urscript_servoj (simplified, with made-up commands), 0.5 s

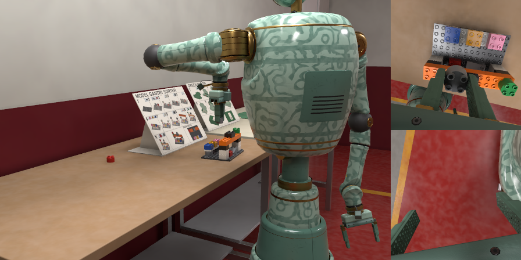R joints 7 21 -108 38 -151 28 -95, -33 -310 538, -26 -14 -96, 30 93 -21, 110. L joints 85 49 -101 134 104 -99 -20, 303 179 1025, -1 1 -100, 67 -74 -1, 30. Torso joints 441. Base. Camera -1252 835 1301, 93 -33 -19, -33 -94 -1
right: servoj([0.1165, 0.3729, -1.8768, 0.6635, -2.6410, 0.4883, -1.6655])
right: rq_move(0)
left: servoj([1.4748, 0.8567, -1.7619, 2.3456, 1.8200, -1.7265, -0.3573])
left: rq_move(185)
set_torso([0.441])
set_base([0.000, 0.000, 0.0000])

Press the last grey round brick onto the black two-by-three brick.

right: servoj([0.1162, 0.3726, -1.8766, 0.6627, -2.6408, 0.4874, -1.6654])
left: servoj([1.4354, 0.7094, -1.7963, 2.3259, 1.7563, -1.7116, -0.1497])
left: rq_move(212)
set_base([0.000, 0.000, -0.0001])
